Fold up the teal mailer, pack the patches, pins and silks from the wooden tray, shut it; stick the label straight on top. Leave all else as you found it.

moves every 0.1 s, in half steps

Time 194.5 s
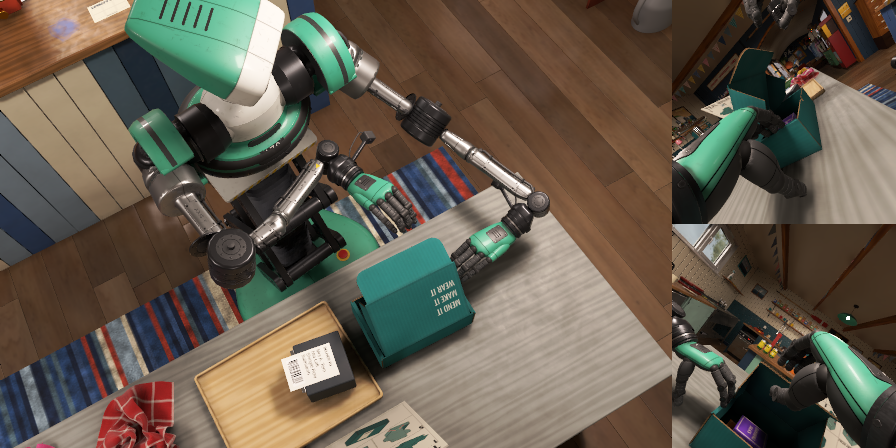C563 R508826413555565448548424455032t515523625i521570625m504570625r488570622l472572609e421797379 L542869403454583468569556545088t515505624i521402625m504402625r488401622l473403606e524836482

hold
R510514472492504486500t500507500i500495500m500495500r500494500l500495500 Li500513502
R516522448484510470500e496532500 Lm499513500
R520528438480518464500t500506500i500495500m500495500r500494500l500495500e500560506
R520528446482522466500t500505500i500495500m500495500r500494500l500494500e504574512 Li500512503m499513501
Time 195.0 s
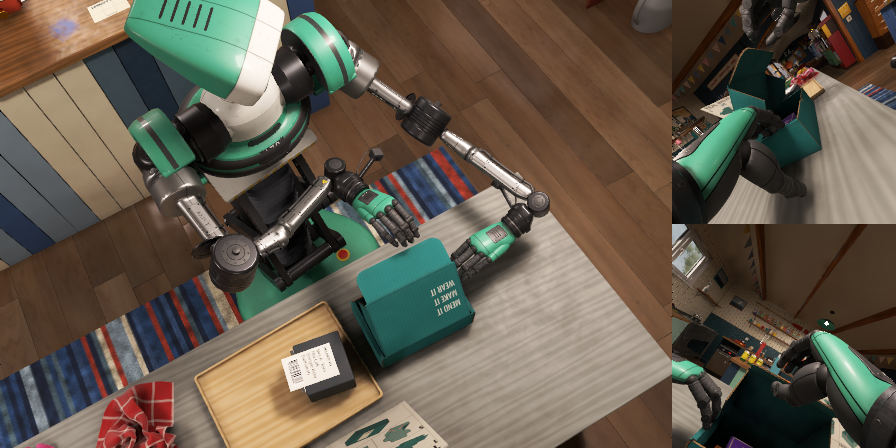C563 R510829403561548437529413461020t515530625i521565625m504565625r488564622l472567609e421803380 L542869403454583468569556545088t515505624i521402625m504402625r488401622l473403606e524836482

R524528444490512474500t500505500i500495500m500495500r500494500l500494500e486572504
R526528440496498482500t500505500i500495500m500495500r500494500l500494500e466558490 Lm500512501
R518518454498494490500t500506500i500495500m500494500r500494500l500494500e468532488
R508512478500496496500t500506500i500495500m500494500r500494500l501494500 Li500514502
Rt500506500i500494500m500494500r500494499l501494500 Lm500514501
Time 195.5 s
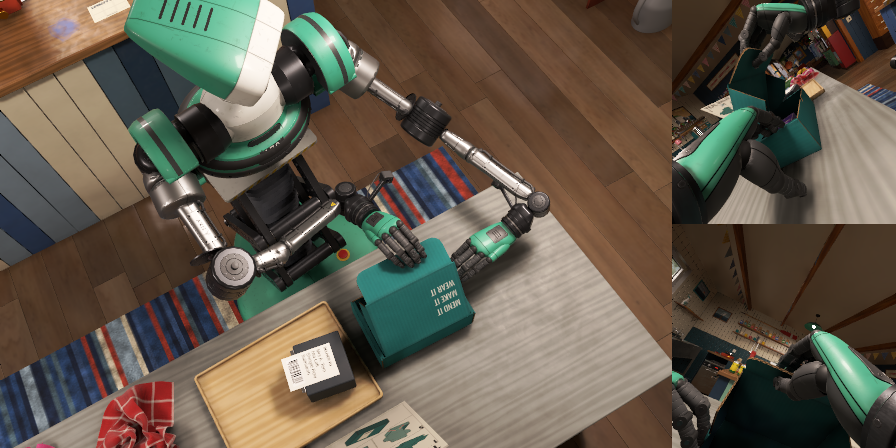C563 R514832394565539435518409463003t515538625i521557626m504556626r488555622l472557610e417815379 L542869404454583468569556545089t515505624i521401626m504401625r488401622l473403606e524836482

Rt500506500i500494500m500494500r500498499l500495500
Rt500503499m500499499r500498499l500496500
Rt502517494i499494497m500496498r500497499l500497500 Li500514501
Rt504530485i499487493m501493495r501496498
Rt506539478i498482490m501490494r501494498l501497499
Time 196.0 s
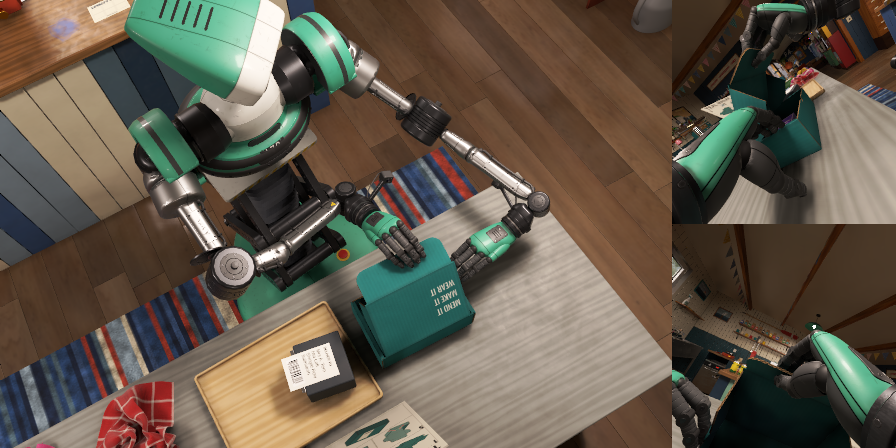C563 R514832394565539435519409464000t515541625i522553625m504554625r488554622l472553610e416815379 L542869404454583468569556545088t515505624i521402625m504401625r488401622l473403606e524836482

Rt505537479r501494497l501496499 Lm500513500
Rm500489495
Rm500490495
R504502500t505537479 Li501513502
Rr501495498
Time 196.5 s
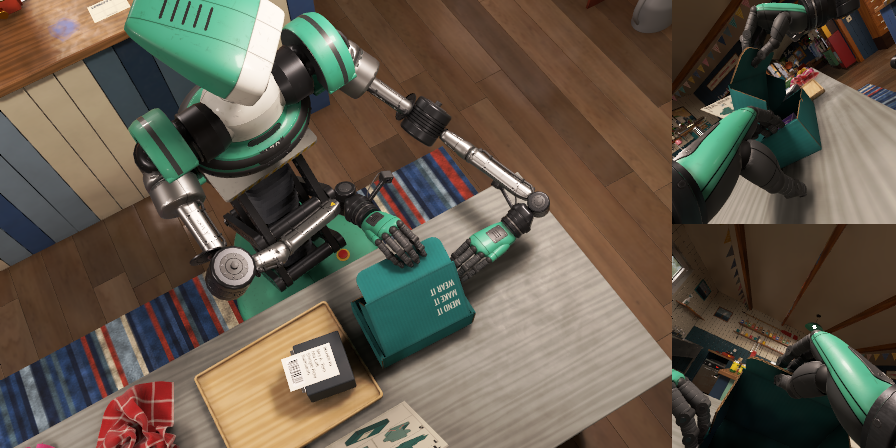C563 R514832394565539435519409464000t515541625i524552625m503553625r488553621l472552610e416815379 L542869403454583468569556545088t515505624i521402625m504402625r488401622l473403606e524836482

hold
Li500513502m500512501
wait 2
R516504476492500494500e492516500
R526502454484500488500e490520500
R532502438484500490500
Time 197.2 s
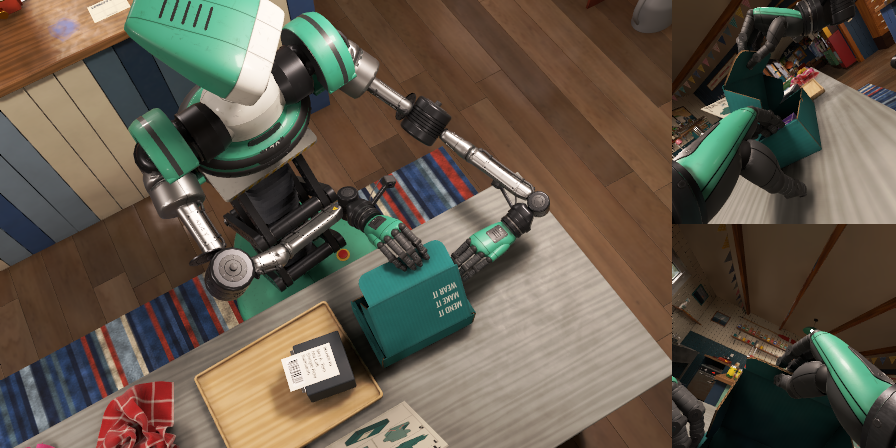C563 R516831391566533433516406469000t515541624i524552625m503553625r488553622l473552610e415817379 L542869404454583468569556545088t515505624i521402625m504402625r488401622l473403606e524836482

R534502434490500492500
R534506432494500496500 Li501512503m501512502
R534512430496500496500e502494498
R536518430e504494500
R536524428500500498500l502496498e506500504
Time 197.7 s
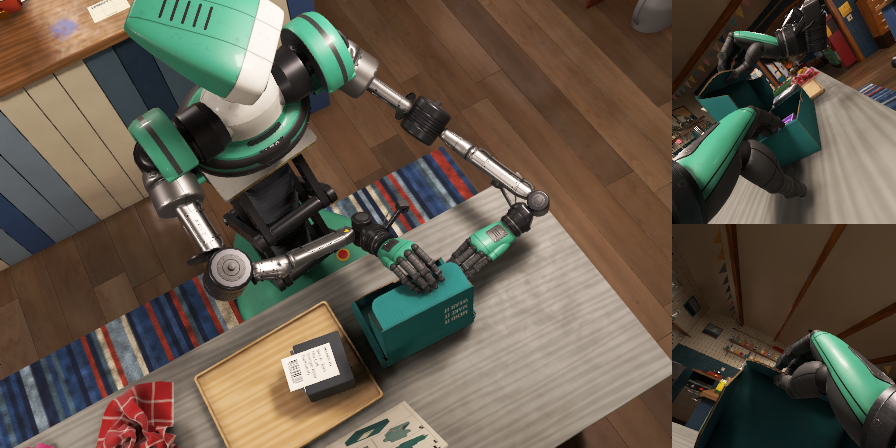C563 R522829378567525430512403477000t515541624i524552625m503554625r488555622l473553610e415816378 L542868404454583468569556545089t515505624i521401626m504401626r488401622l473403606e524836482

R534534430e508506506 Li501513502
R532542434502500500500e510510510
R532546436e512512512 Lm501512500
R530548440504498500500r500494497l500497499e514514514 Li501513501
R520540460
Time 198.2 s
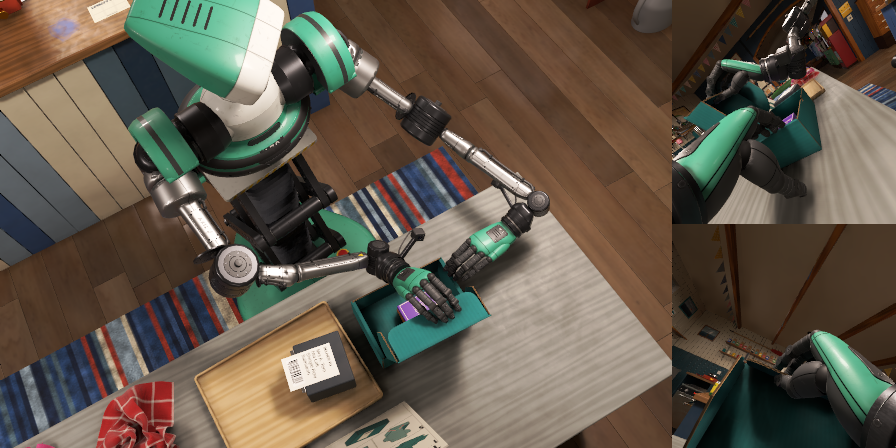C563 R530833361567521429510402481000t515541624i524553625m503556625r488556622l473554610e418817381 L542869404454583468569556545089t515505624i521401626m504401625r488401622l473403606e524836482

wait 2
R500520500 Lm500512501
hold
Lm500512501
Rr501495498
hold
Li500513502
R502518498
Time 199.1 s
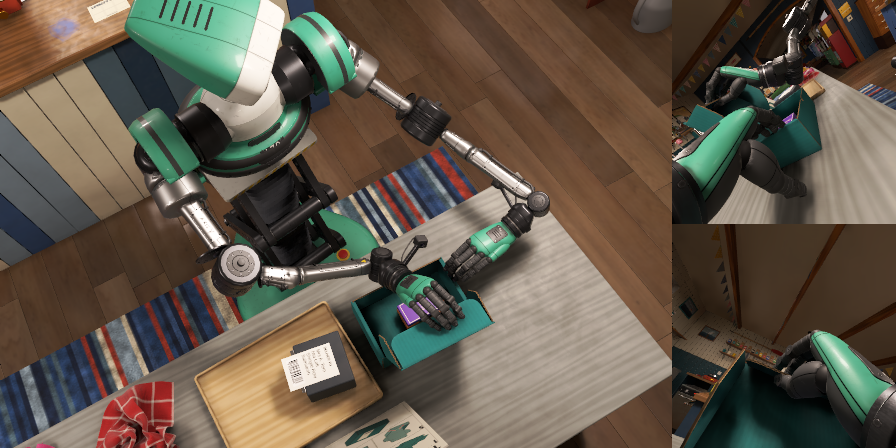C563 R531834359568521430510402480000t515541624i524553625m503556626r488556622l473554610e419817381 L542869404454583468569556545089t515505624i521402625m504401625r488401622l473403606e524836482

R502514498
R502512498
Li499513502m499512501
hold
hold
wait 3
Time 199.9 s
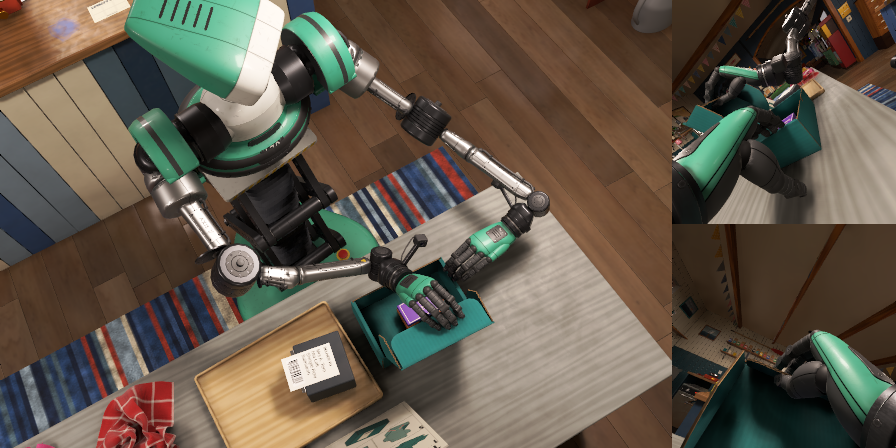C563 R531834359568522430510403480000t515541624i524553625m503555625r488556622l473554610e419817381 L542869404454583468569556545089t515505624i521401625m504401625r488401622l473403606e524836482

Li501513502
Lm501512501
hold
hold
Rr500496499l501496498
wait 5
Rt504537479l501497499
hold
hold
Li500513503m500512502
hold
hold
hold
hold
Li500514501
R496508512 Lm500513500
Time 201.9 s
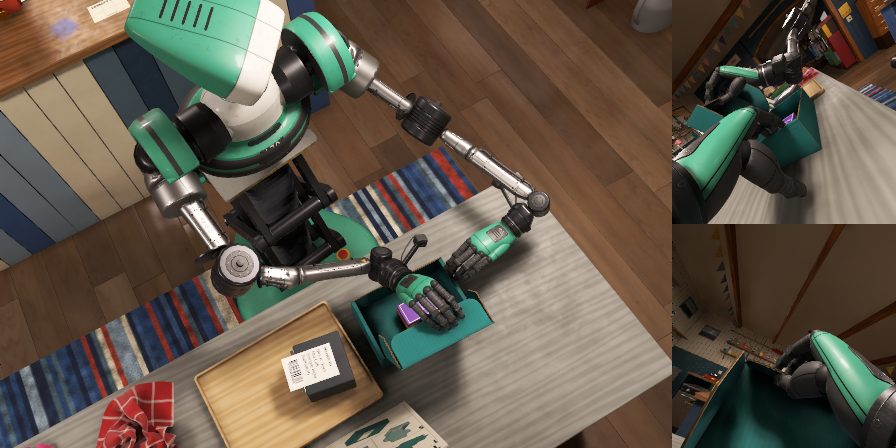C563 R531834359568522430510403480000t515541624i524553625m503555625r488556622l473554609e419817381 L542869404454583468569556545089t515505624i521401626m504401626r488401622l473403606e524836482

R484494540506500502500
R474490562508500502500e482490484
R470496572510498504500e484492486
R470510574512498506500e486500492 Lm499511501
R470524574514498508500e490510498 Li500512502
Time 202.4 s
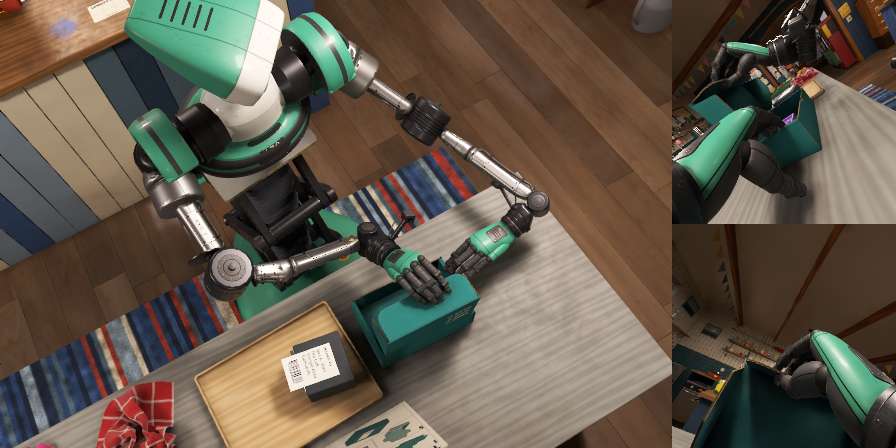C563 R524829374568525431511403476000t515541624i524553625m503556625r488556622l473554609e415815378 L542868404454583468569556545088t515505624i521402625m504402625r488401622l473403606e524836482

R470534574514498508500e494516502
R470540572516498508500e498520506
R478536552t505536479r501494498l500498499e500516506
R492530524512500506500 Lm501510501
R504522500508500504500
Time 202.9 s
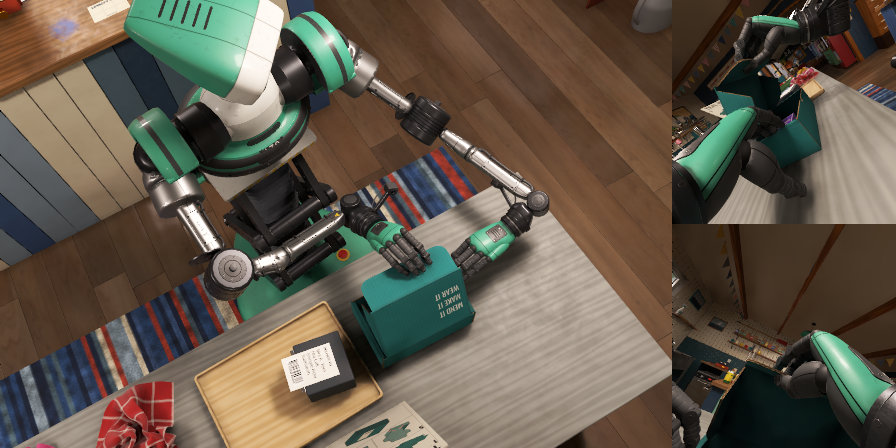C563 R516832390567531432514406470000t515541624i524553625m503556625r488556622l473554609e415818379 L542869404454583468569556545088t515505624i521402625m503402625r488401622l473403606e524836482

hold
hold
R508518494t502520492i497491496m501494498r500497499l500499500 Li500512502
Rt500500501i500499500m500499500r500499500l500500501
Rt500499500i500501500m500501500r500501500l500501500
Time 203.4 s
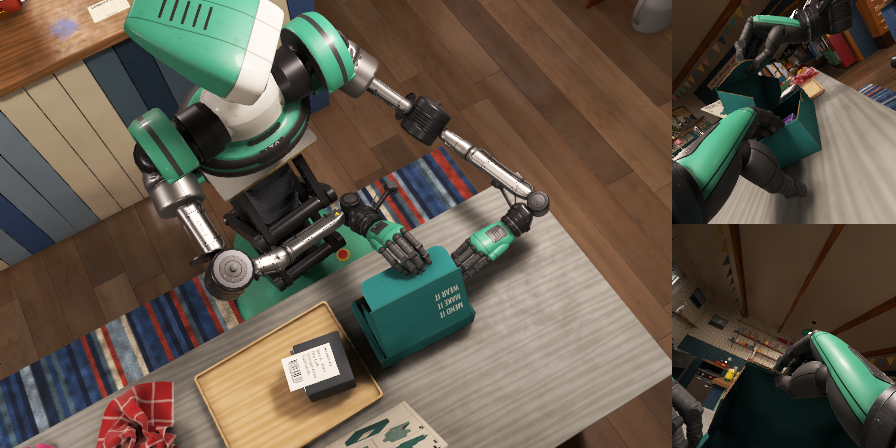C563 R516833390567532433515406470000t515540625i524554625m503557626r488557622l473555610e415819379 L542869404454583468569556545089t515505624i521402625m504402625r488401622l473403606e524836482

R506514496506500504500t500499500i501501500m500502500r500502500l500502500 Li501512502
R504510500508500504500t501500499i500502500m500502500r500502500l501501499
R502504508512500508500t501500499i500502500m500502500r500502500l501501499
R498488524522502516500t501492498i500508499m500508499r500508500l501506499
R494468536532504524500t501485499i500515500m501511499r501509499l499515500
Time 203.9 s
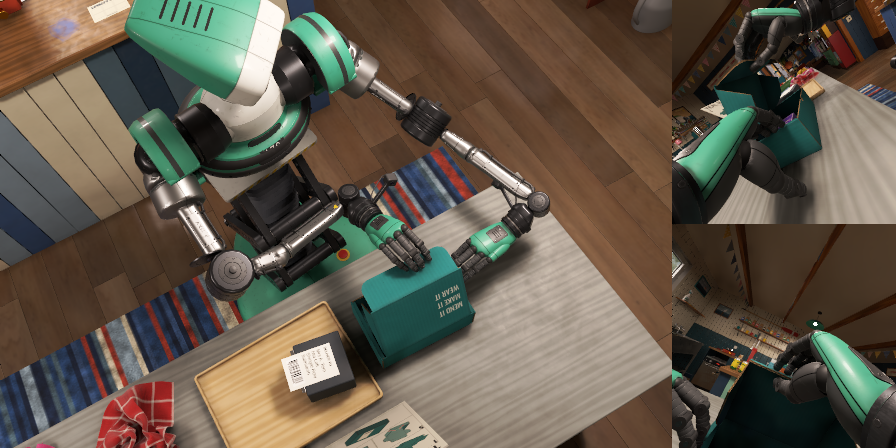C563 R516832393563545436521411459014t515534624i525560625m503564625r488564622l474560609e415819379 L542869404454583468569556545089t515505624i522401625m504401625r488401622l473403606e524836482

R498450530538506530500t500481499i498518500m501515499r500511499l497519501e514476500
R508442512538504534500t500482500i497518500m501516500r500512500l499518501e518468500 Li499513502
R518438490538504534500t500483500i497517500m500517500r500517500l500519500e520464502
R528442472538506534500t500488501i498511500r500514500l501511500e524464506
R540444452536510534500m500505500e534458514
